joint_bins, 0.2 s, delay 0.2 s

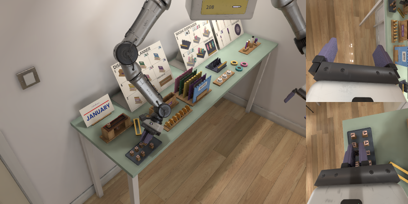R joints 39 41 -108 79 -4 -71 -38, 407 -381 81, 55 -52 -65, -69 -73 0, 13. L joints 1 41 -11 103 79 -65 137, 442 287 299, 28 -67 -68, -82 -54 19, 94. Torso joints 745. Camera 1208 -382 1024, -75 4 -66, 5 100 0

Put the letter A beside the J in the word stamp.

126 147 124 141 120 131 135 0 128 128 128 128 128 128 128 255 127
